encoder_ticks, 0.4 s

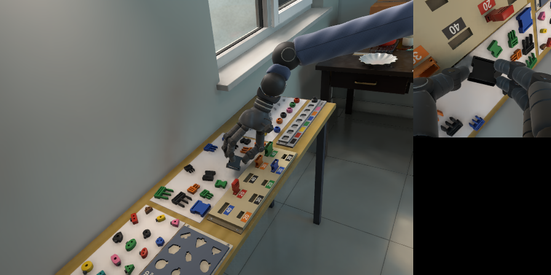R joints 37 59 -55 99 -50 -8 57, 754 -325 76, 31 47 -83, 51 65 56, 40, tips 0 -32 176, 15 28 178, -15 34 178. Torso joints 866. Base. Camera 304 387 691, 53 -66 -53, -83 -54 -16
2470,2720,1424,3172,1479,1959,2698,40,0,-32,176,15,28,178,-15,34,178,866,0,0,2048

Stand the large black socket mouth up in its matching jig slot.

2488,2735,1337,3316,1529,1663,2447,25,0,-28,176,15,28,178,-15,30,177,867,0,0,2048
